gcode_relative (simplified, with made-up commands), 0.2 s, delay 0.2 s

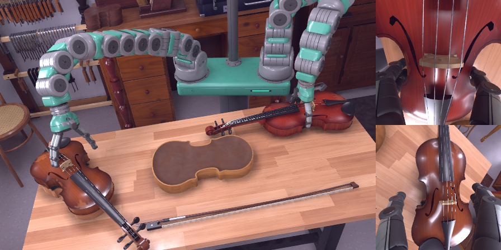R 817 -496 161, 40 16 -90, 79 -57 24, 126, tips 0 -75 145, 12 74 147, -12 73 147. L 453 293 37, 0 0 -100, 96 28 0, 118, tips 0 68 146, 12 -66 147, -12 -67 147. Camera 1527 83 969, -72 -17 -67, -14 98 -11

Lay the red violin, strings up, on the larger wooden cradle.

T2 G91 G1 X0.0 Y0.0 Z6.4 A0.0 B0.0 C0.0 S101.2
